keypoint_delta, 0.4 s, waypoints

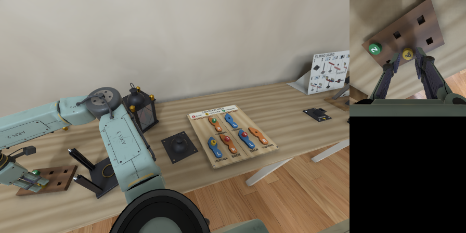R -541 508 150, 0 100 0, 92 0 -40, 34. Base. Camera 570, 0 71 71, 100 0 0

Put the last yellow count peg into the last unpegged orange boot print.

R500520501518501491483501506 B500500500
